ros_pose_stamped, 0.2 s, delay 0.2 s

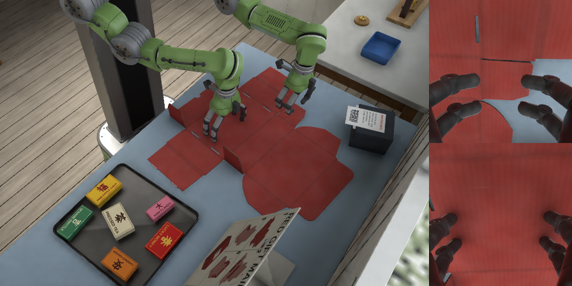R 513 -30 16, 1 0 -100, -1 100 0, 106, tips 19 -61 147, 18 61 146, -18 60 147, -18 -61 146. L 618 170 43, 0 -7 -100, -4 100 -7, 44, tips 18 30 131, 18 -30 130, -18 -30 131, -18 30 130. Base. Camera 1061 -602 976, -43 42 -80, 69 73 1
right_pose: {position: {x: 0.5128, y: -0.0296, z: 0.0165}, orientation: {x: -0.005, y: 1.000, z: 0.001, w: 0.004}}
right_gripper: {position: 0.1061}
right_thumb: {thumb_x: 0.0187, thumb_y: -0.0609, thumb_z: 0.1468}
right_index: {index_x: 0.0184, index_y: 0.0612, index_z: 0.1464}
right_middle: {middle_x: -0.0184, middle_y: 0.0600, middle_z: 0.1466}
right_ring: {ring_x: -0.0184, ring_y: -0.0614, ring_z: 0.1465}
left_pose: {position: {x: 0.6179, y: 0.1703, z: 0.0427}, orientation: {x: -0.021, y: 0.999, z: -0.036, w: 0.001}}
left_gripper: {position: 0.0437}
left_thumb: {thumb_x: 0.0183, thumb_y: 0.0295, thumb_z: 0.1306}
left_index: {index_x: 0.0184, index_y: -0.0301, index_z: 0.1304}
left_middle: {middle_x: -0.0184, middle_y: -0.0302, middle_z: 0.1306}
left_ring: {ring_x: -0.0184, ring_y: 0.0295, ring_z: 0.1303}
base: {forward: 0.0000, left: 0.0000, turn_left: 0.000}

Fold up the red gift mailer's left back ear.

right_pose: {position: {x: 0.5089, y: -0.0323, z: 0.0029}, orientation: {x: -0.006, y: 1.000, z: 0.002, w: -0.002}}
right_gripper: {position: 0.0902}
right_thumb: {thumb_x: 0.0177, thumb_y: -0.0598, thumb_z: 0.1468}
right_index: {index_x: 0.0184, index_y: 0.0522, index_z: 0.1483}
right_middle: {middle_x: -0.0184, middle_y: 0.0600, middle_z: 0.1477}
right_ring: {ring_x: -0.0184, ring_y: -0.0533, ring_z: 0.1484}
left_pose: {position: {x: 0.6187, y: 0.1978, z: 0.0037}, orientation: {x: -0.016, y: 0.998, z: -0.053, w: 0.000}}
left_thumb: {thumb_x: 0.0183, thumb_y: 0.0291, thumb_z: 0.1306}
left_index: {index_x: 0.0184, index_y: -0.0295, index_z: 0.1303}
left_middle: {middle_x: -0.0184, middle_y: -0.0295, middle_z: 0.1304}
left_ring: {ring_x: -0.0184, ring_y: 0.0298, ring_z: 0.1304}
base: {forward: 0.0000, left: 0.0000, turn_left: -0.001}
